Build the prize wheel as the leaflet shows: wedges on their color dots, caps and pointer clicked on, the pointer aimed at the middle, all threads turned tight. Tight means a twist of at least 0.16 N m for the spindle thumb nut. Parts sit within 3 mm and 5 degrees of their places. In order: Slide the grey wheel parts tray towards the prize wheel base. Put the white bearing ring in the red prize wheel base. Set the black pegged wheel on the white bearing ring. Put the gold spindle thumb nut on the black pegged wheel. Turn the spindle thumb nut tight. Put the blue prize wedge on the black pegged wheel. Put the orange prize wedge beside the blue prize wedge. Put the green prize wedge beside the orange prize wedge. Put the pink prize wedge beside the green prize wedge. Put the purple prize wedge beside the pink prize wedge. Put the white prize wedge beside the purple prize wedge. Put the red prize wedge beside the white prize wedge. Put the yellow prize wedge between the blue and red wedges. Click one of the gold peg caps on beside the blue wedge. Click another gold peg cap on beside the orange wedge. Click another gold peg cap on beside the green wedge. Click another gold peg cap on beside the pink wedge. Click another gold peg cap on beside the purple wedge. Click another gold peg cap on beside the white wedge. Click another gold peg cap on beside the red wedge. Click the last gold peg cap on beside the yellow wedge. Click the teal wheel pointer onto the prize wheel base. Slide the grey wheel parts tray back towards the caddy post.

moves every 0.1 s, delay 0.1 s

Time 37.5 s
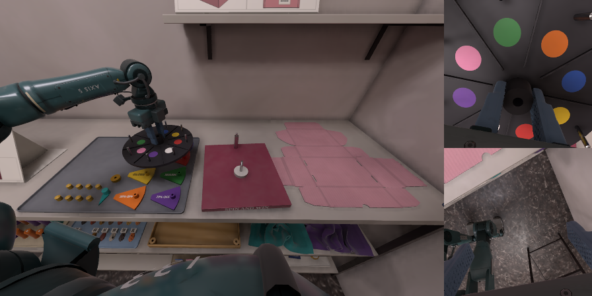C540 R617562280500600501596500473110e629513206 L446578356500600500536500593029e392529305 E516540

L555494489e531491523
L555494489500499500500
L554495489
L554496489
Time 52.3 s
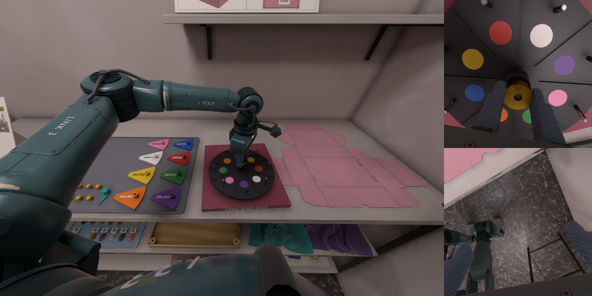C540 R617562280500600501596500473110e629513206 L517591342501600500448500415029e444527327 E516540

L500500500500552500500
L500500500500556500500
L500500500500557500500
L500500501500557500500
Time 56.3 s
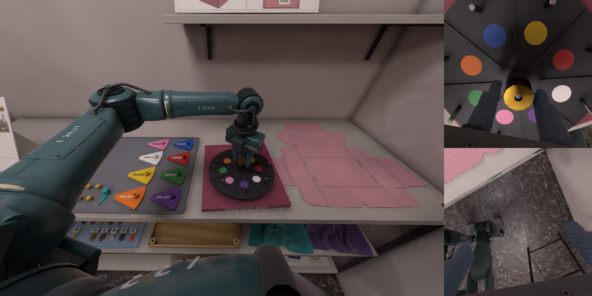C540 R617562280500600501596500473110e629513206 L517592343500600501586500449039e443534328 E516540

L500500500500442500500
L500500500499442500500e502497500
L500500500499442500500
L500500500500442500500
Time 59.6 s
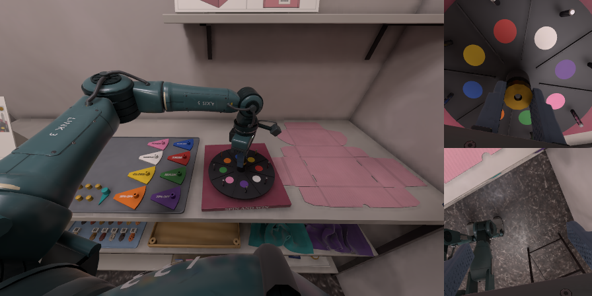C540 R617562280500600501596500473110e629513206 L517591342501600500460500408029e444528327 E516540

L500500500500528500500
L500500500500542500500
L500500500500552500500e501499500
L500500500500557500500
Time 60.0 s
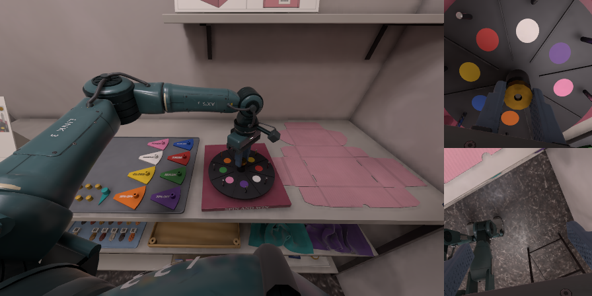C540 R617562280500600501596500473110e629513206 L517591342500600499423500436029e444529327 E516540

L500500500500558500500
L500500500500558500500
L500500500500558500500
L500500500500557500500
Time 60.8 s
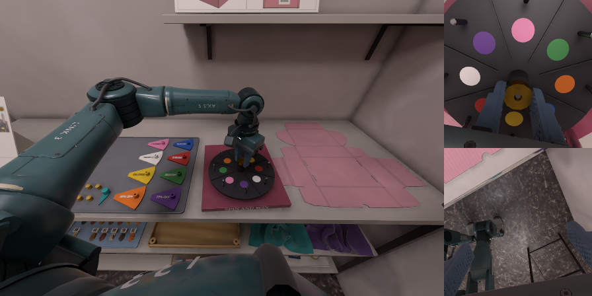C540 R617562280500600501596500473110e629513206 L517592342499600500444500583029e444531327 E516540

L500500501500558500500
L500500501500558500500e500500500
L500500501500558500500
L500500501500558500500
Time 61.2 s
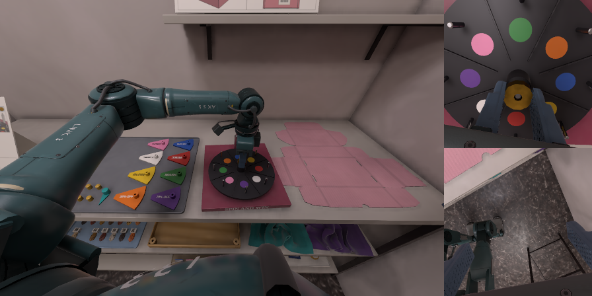C540 R617562280500600501596500473110e629513206 L517592343500600500524500597029e444533328 E516540

L500500501500558500500
L500500501500558500500
L500500501500558500500
L500500501500558500500
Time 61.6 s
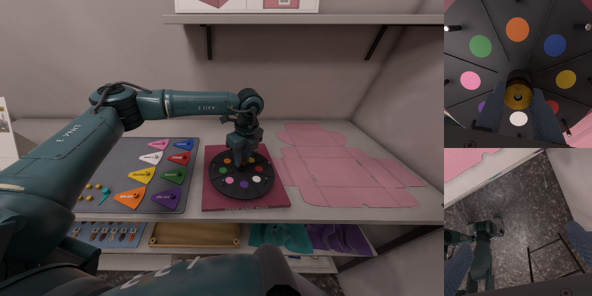C540 R617562280500600501596500473110e629513206 L517592342500600501588500547029e444534328 E516540

L500500501500558500500
L500500501500558500500
L500500501500558500500e501498500
L500500501500558500500
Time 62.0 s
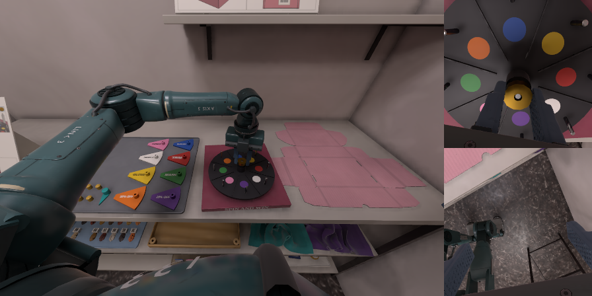C540 R617562280500600501596500473110e629513206 L517592342500600500594500466029e443535328 E516540

L500500501500556500500
L500500501500548500500
L500500501500537500500
L500500501500522500500
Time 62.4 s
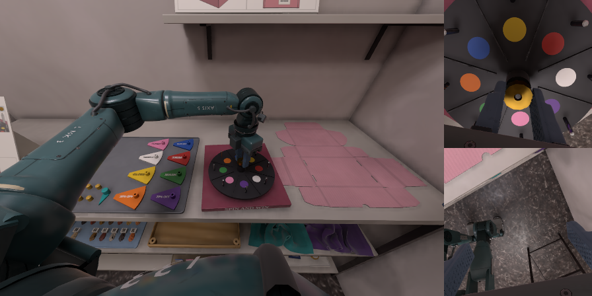C540 R617562280500600501596500473110e629513206 L517592342501600500547500412029e443535328 E516540

hold
hold
hold
L500500501500500500510
hold
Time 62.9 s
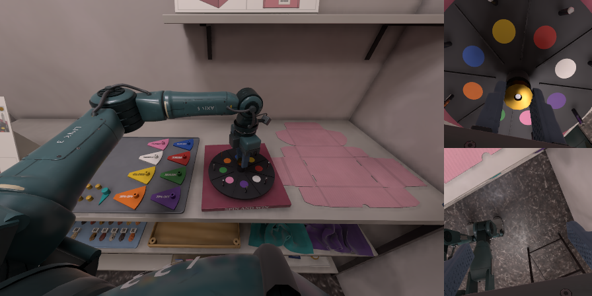C540 R617562280500600501596500473110e629513206 L517592342501600500535500406029e443535328 E516540

hold
hold
L500500499500492500500
L500500499500479500500
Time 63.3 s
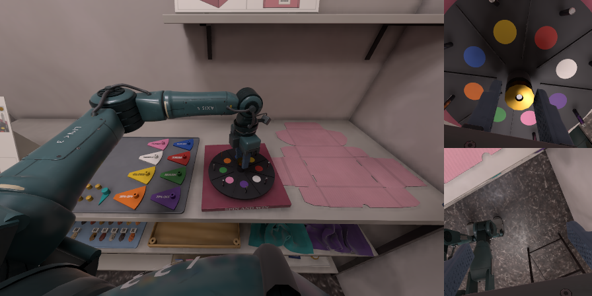C540 R617562280500600501596500473110e629513206 L517592343501600500534500406039e443535328 E516540

L500500500500465500500
L500500500500452500500
L500500500500445500500
L500500500500443500500e502495500
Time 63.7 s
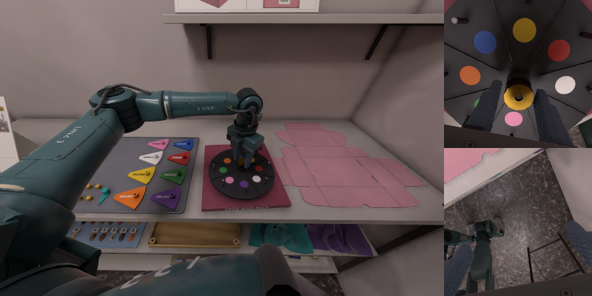C540 R617562280500600501596500473110e629513206 L517592343501600501573500432039e443535328 E516540

L500500500499443500500
L500500500499442500500
L500500500500442500500
L500500500500442500500
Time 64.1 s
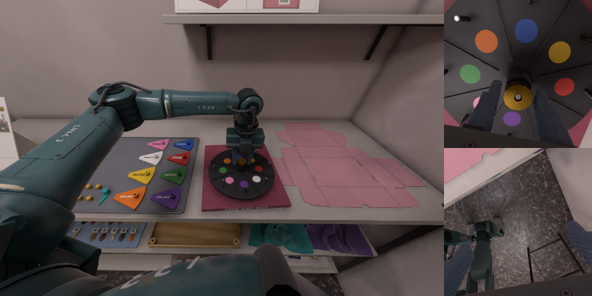C540 R617562280500600501596500473110e629513206 L517592343500600500600500508039e444534327 E516540

L500500500500442500500
L500500500500442500500
L500500500500442500500
L500500500500442500500
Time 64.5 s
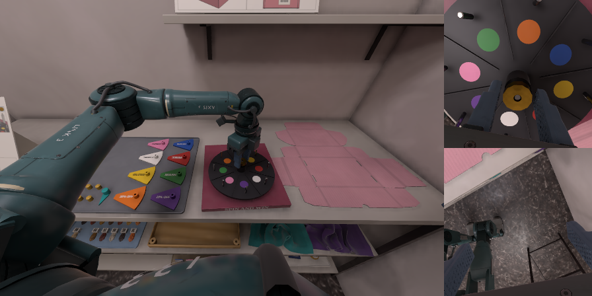C540 R617562280500600501596500473110e629513206 L517592343499600500561500579039e444533327 E516540

L500500500500443500500e501496500
L500500500500443500500
L500500500500442500500
L500500500500442500500
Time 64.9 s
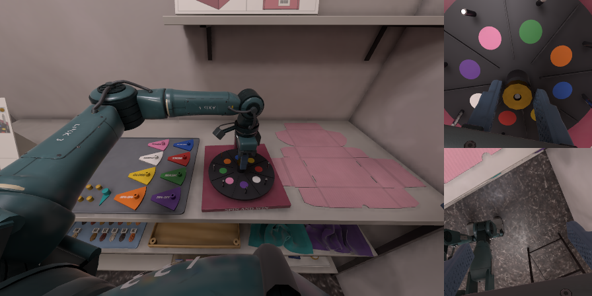C540 R617563280500600501596500473110e629513206 L517593343499600500483500599039e444533327 E516540

L500500500500442500500
L500500500500442500500e499494499
L500500500500442500500
L500499500500442500500
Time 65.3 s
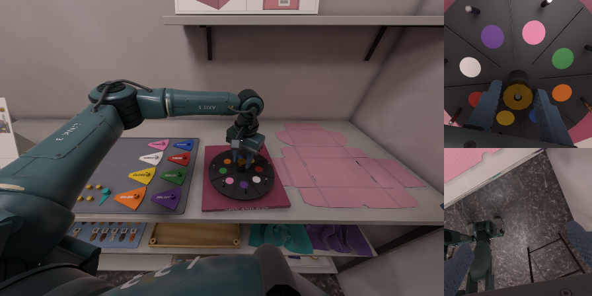C540 R617562280500600501596500473110e629513206 L517592343499600500415500553039e444531327 E516540

L500499500500442500500
L500500500500443500500
L500500500500443500500
L500500500500442500500
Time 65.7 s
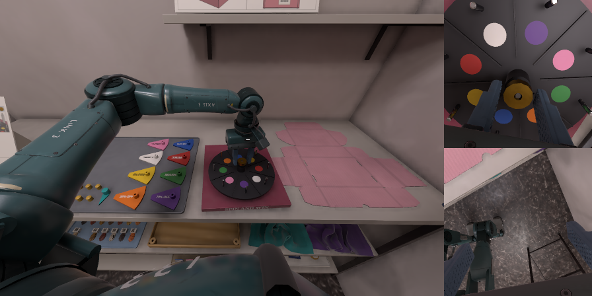C540 R617562280500600501596500473110e629513206 L517592343500600500404500473039e444530327 E516540

L500500500500447500500
L500501500500456500500
L500500500500471500500
L500500500500486500500
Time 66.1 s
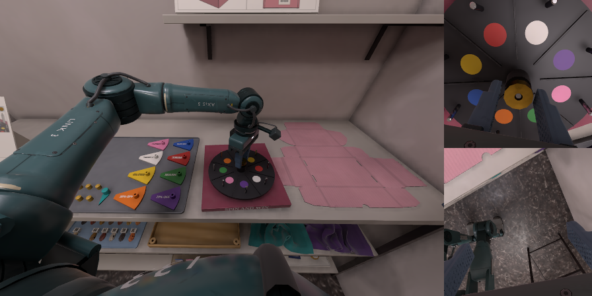C540 R617562280500600501596500473110e629513206 L517592343500600500448500415039e444529327 E516540

hold
hold
L500500500500501500461
hold
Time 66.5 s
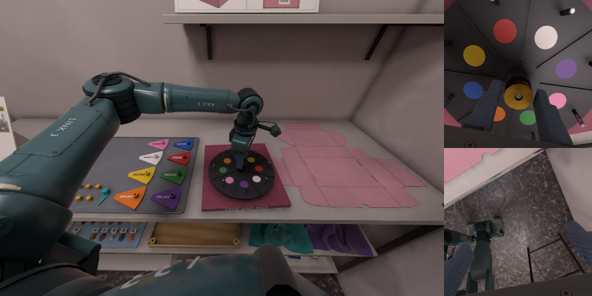C540 R617562280500600501596500473110e629513206 L517592343500600500459500409039e444528327 E516540

hold
hold
L500500500500502500500
L500500500500514500500
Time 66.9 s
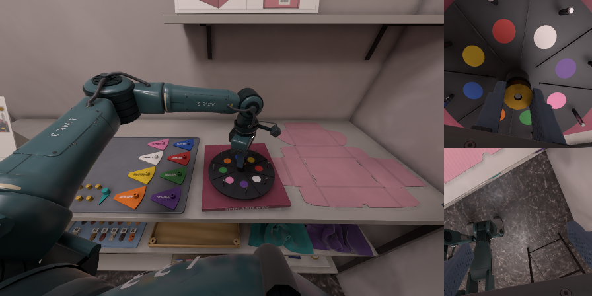C540 R617562280500600501596500473110e629513206 L517592343500600500458500409029e444528327 E516540

L500500500500528500500
L500500500500542500500e500500500
L500500500500551500500
L500500500500557500500
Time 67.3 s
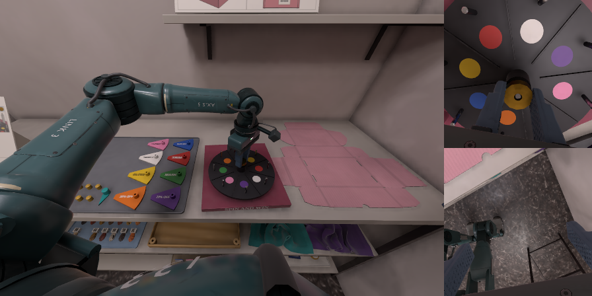C540 R617562280500600501596500473110e629513206 L517592342500600500429500430029e444529327 E516540

L500500500500558500500
L500500500500558500500
L500500500500558500500
L500500500500558500500
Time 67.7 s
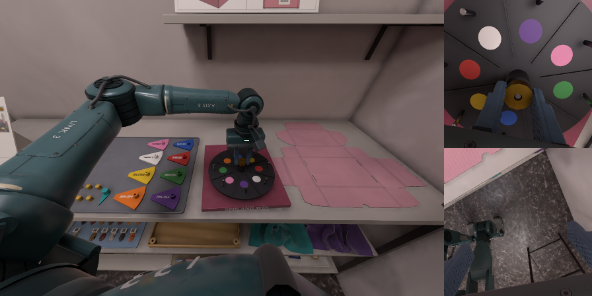C540 R617562280500600501596500473110e629513206 L517592343500600500400500505029e444530327 E516540

L500500500500558500500
L500500500500558500500
L500500500500558500500e501499500
L499500500500557500500
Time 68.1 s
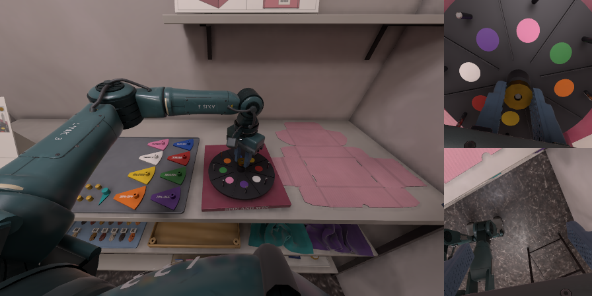C540 R617562280500600501596500473110e629513206 L517592343500600500437500577029e444532327 E516540

L499500500500558501500
L499500500500558501500
L499500501500558500500
L499500501500558500500
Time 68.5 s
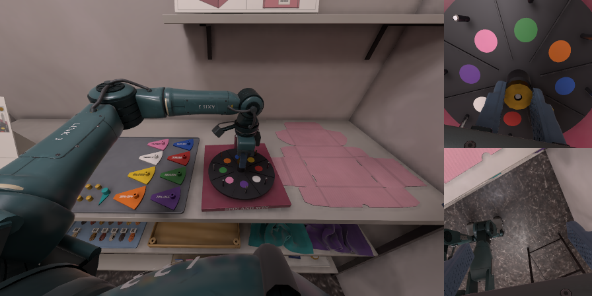C540 R617562280500600501596500473110e629513206 L517592342500600500514500599029e444532327 E516540

L499500501501558500500
L500500501500558500500
L500500501500558500500
L500500501501558500500
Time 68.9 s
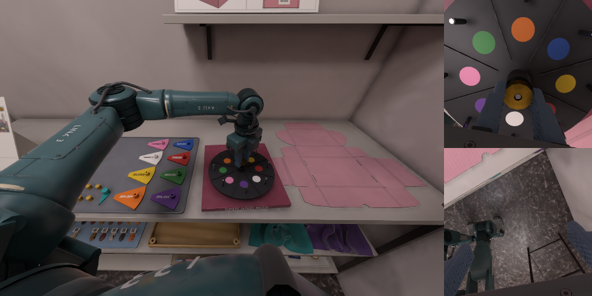C540 R617562280500600501596500473110e629513206 L517592342500600500583500556029e444534328 E516540

L500500501501557500500
L500500501500558500500e501498500
L500500501500558500500
L500500501501558500500
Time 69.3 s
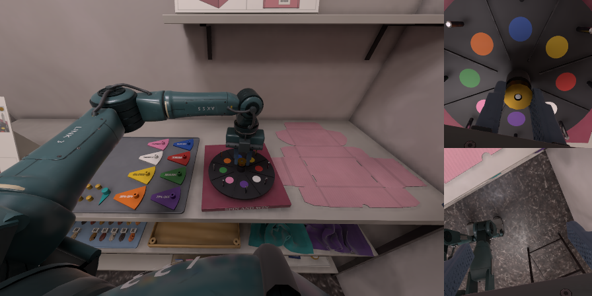C540 R617562280500600501596500473110e629513206 L517592342500600500597500476029e444534328 E516540

L500500501501556500500
L500500501500548500500
L500500501500537500500
L500500501500522500500
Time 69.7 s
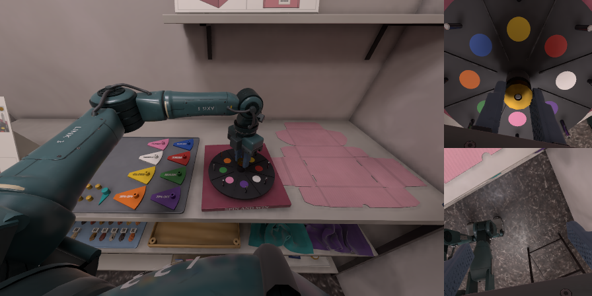C540 R617562280500600501596500473110e629513206 L517592342500600500552500415029e443535328 E516540

hold
hold
hold
L500500501500500500510
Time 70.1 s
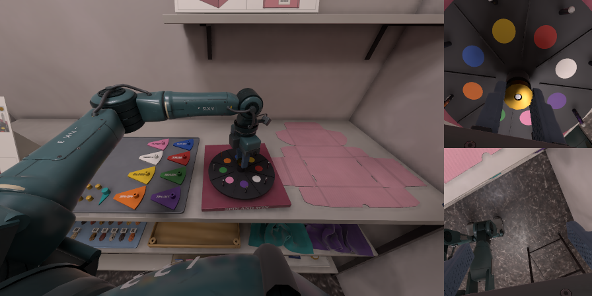C540 R617562280500600501596500473110e629513206 L517592342500600500534500406029e443535328 E516540

hold
hold
hold
L501500499500492500500
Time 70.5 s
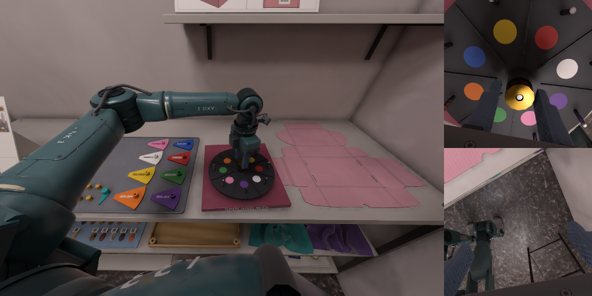C540 R617562280500600501596500473110e629513206 L517592343500600500534500406039e443535328 E516540

L501500499500479500500
L500500500500465500500
L500500500500452500500
L500500500500445500500
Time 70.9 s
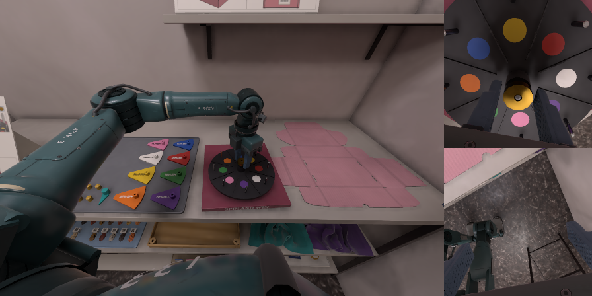C540 R617562280500600501596500473110e629513206 L517592343500600500559500419039e444535328 E516540

L500500500500443500500e501496500
L500500500500443500500
L500500500500442500500
L500500500500442500500
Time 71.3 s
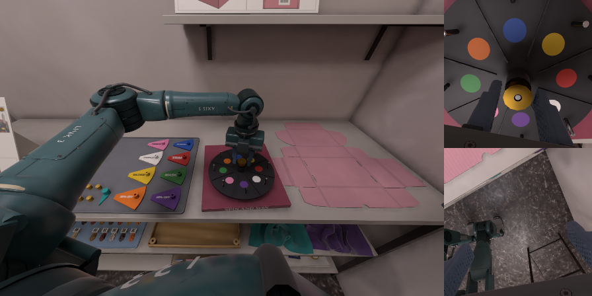C540 R617562280500600501596500473110e629513206 L517592343500600501599500486039e444534328 E516540

L500500500500442500500
L500500500500442500500
L499500500500442500500e500497500
L499500500500443500500
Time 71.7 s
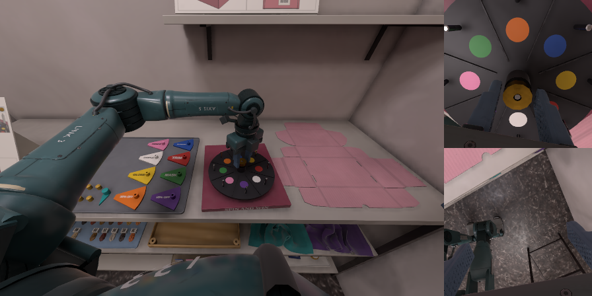C540 R617562280500600501596500473110e629513206 L517593343499600500576500565039e444534328 E516540

L500500500500443499500
L500500500500442499500
L500500500500442500500e500494499
L500500500500442500500
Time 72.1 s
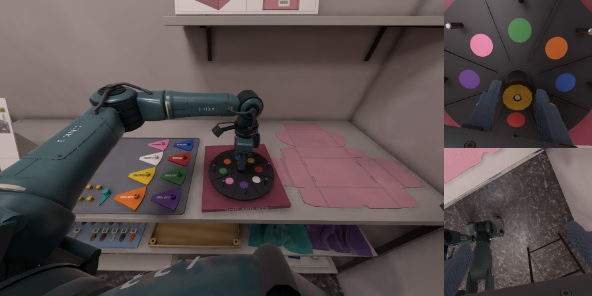C540 R617563280500600501596500473110e629513206 L517593343500600500503500600039e444534328 E516540

L500500500500442500500
L500499500499443500500
L500500500499443500500
L501500500500443500500
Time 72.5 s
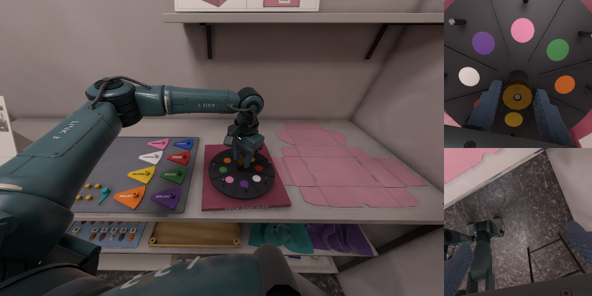C540 R617561280500600501596500473110e629513206 L517592343500600499428500569039e444531327 E516540

L500500500500442500500
L500500500500442500500
L500500500500442500500
L500500500500443500500
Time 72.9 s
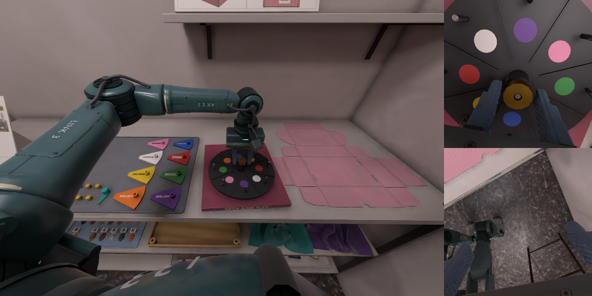C540 R617561280500600501596500473110e629513206 L517592343500600500400500493039e444530327 E516540

L500500500499442500500
L500500500499447500500
L500500500500456500500
L500500500500471500500e502495500
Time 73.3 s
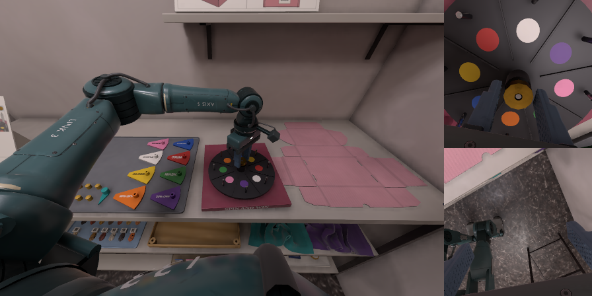C540 R617561280500600501596500473110e629513206 L517592343501600499436500423039e444529327 E516540

L500500500500486500500
hold
hold
hold
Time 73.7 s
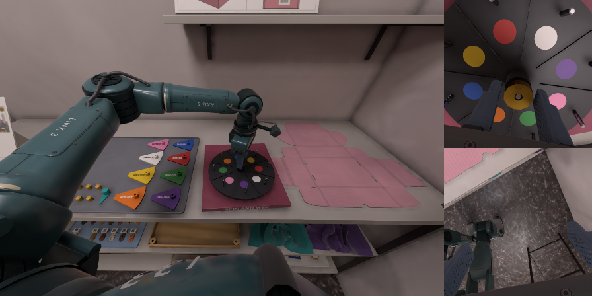C540 R617562280500600501596500473110e629513206 L517592343501600500459500409039e444528327 E516540

L500500500500500500461
hold
hold
hold
hold
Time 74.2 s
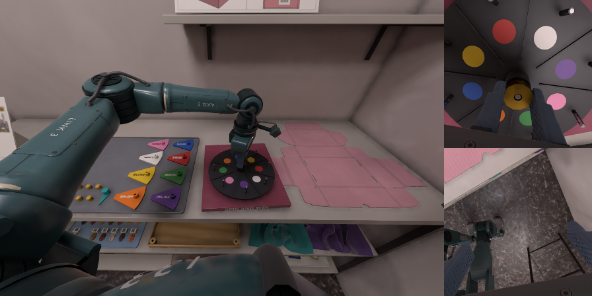C540 R617562280500600501596500473110e629513206 L517592342501600500459500409029e444528327 E516540

hold
L500500500500508500500
L500500500500521500500
L500500500500535500500
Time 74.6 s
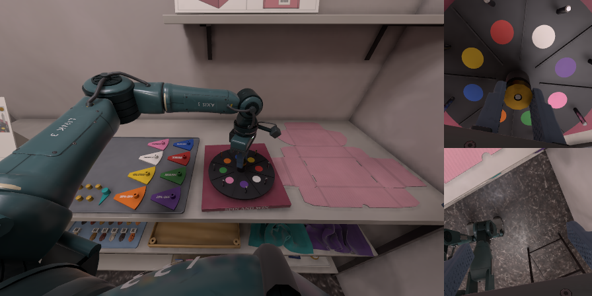C540 R617562280500600501596500473110e629513206 L517592342501600500451500413029e444528327 E516540

L500500500500548500500
L500500500500555500500
L500500500500557500500
L500500500500558500500
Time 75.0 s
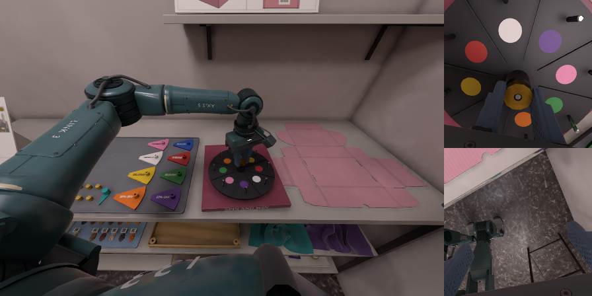C540 R617562280500600501596500473110e629513206 L517592342500600499407500464029e444530327 E516540

L500500500500558500500
L500500500500558500500
L500500500500558500500
L500500500500558500500e501500500
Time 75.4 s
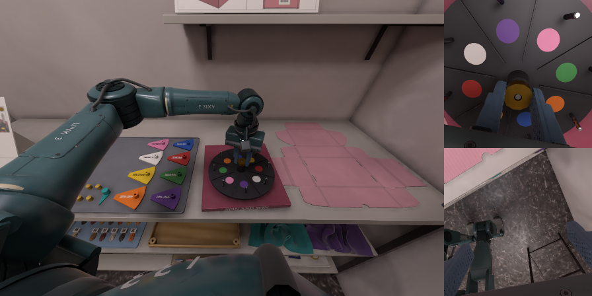C540 R617562280500600501596500473110e629513206 L517592342500600499411500545029e444532327 E516540

L500500500500557500500
L500500500500557500500
L500500500500558500500
L500500501500558500500
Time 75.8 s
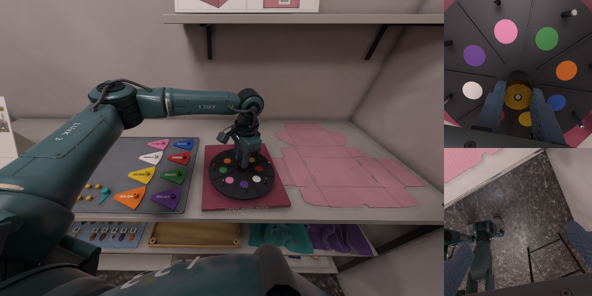C540 R617562280500600501596500473110e629513206 L517592342499600500473500596029e444532327 E516540

L500500501500558500500
L500500501500558500500
L500500501500558500500
L500500501500558500500e500499500
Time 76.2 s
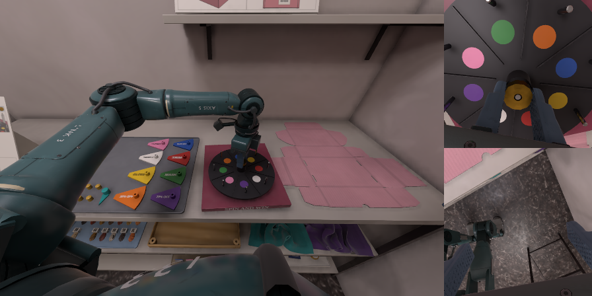C540 R617562280500600501596500473110e629513206 L517592342499600500553500585029e444534328 E516540

L500500501500558500500
L500500501500558500500
L500500501500557500500
L500500501500558500500
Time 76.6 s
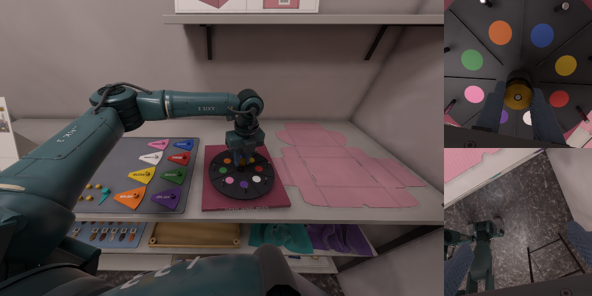C540 R617562280500600501596500473110e629513206 L517592342500600501599500517029e444534328 E516540

L500500501500558500500
L500500501500558500500
L500500501500558500500
L500500501500553500500
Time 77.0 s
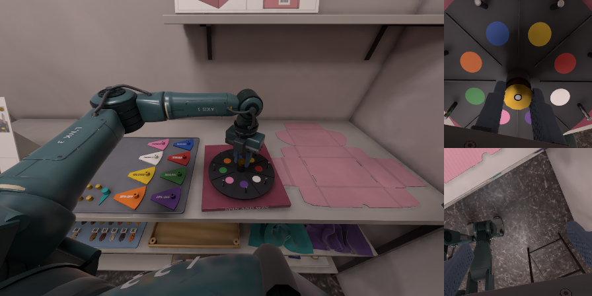C540 R617562280500600501596500473110e629513206 L517593342500600500579500439029e443535328 E516540

L500500501500543500500
L500500501500529500500
L500500501500514500500
hold
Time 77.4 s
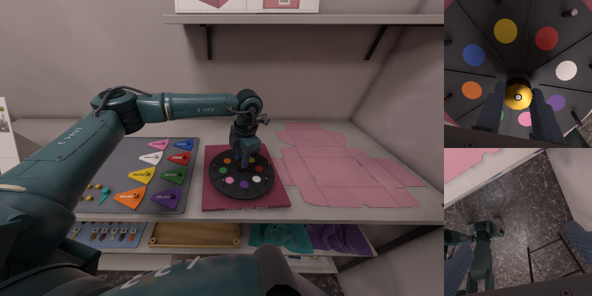C540 R617562280500600501596500473110e629513206 L517593342501600500536500407029e443536328 E516540

hold
L500500501500499500510
hold
hold
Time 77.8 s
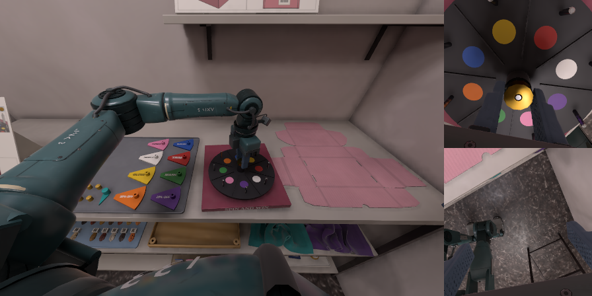C540 R617562280500600501596500473110e629513206 L517593343501600500535500406036e443536328 E516540

hold
L500500499500498500500
L500500499500486500500e501496500
L500500500500472500500
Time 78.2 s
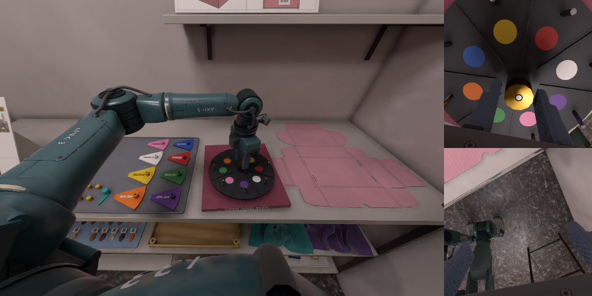C540 R617562280500600501596500473110e629513206 L517593343501600500538500407039e443536328 E516540

L500500500500457500500
L500500500500447500500
L500500500500442500500
L500500500499441500500
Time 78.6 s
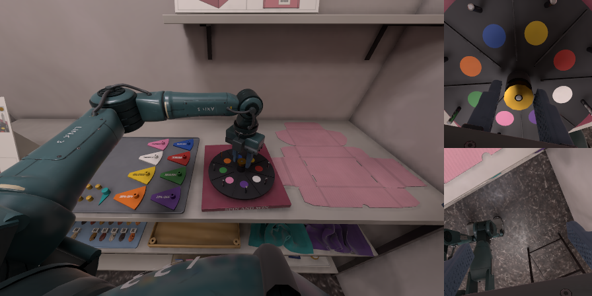C540 R617562280500600501596500473110e629513206 L517592343500600501586500449039e443535328 E516540

L500500500499441500500
L500500500500441500500e502496500
L500500500500441500500
L500500500500440500500
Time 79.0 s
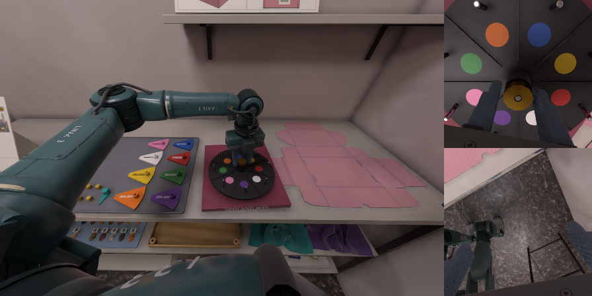C540 R617562280500600501596500473110e629513206 L517592343500600501595500531039e444534327 E516540

L500500500500440500500
L500500500500441500500
L500500500500441500500
L500500500500440500500
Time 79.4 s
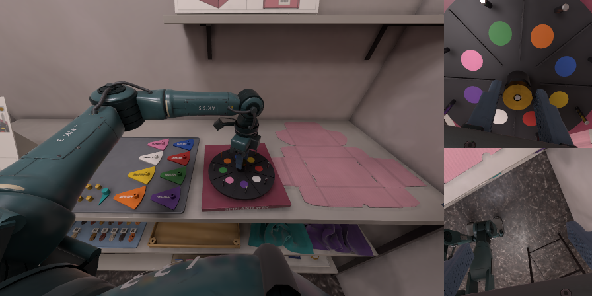C540 R617562280500600501596500473110e629513206 L517592343499600500538500592039e444533327 E516540

L500500500500441500500e501496500
L500500500500441500500
L500500500500441500500
L500500500500442500500
